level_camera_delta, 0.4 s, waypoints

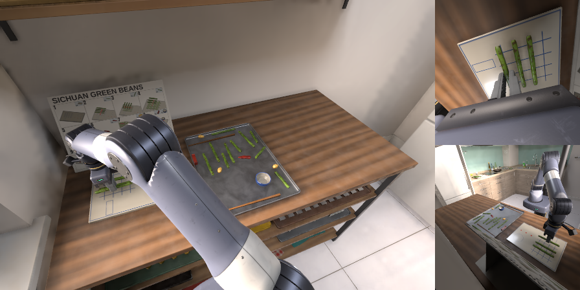R -369 618 428, 1 100 0, -33 0 94, 10. Base. Camera 674, 0 70 72, 100 0 0

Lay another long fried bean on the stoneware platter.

R500516502500500500497 B500500500
